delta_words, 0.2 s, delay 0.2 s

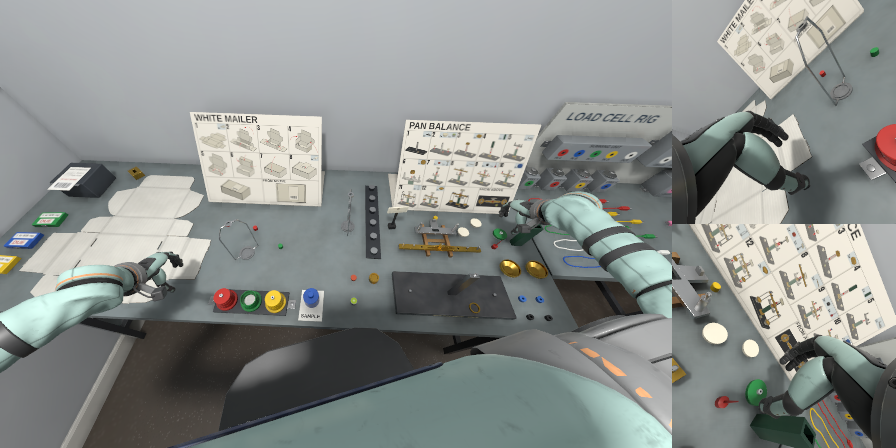R 539 563 409, 17 99 0, -6 1 100, 52, tips 12 7 104, 18 72 105, 3 72 105. L -402 554 226, 0 100 0, 15 0 -99, 53, tips 12 -6 105, 18 -72 105, 3 -72 105. Base. Head -14 52. Camera 657, 1 82 58, 100 -1 0

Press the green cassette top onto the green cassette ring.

R right 27 down 38 away 11 tipaway 1 cw 5 tipright 1 open 1t500500500i500500500m500500499 L right 0 open 1t500500500i501500501m500500500 B500500500 E501500
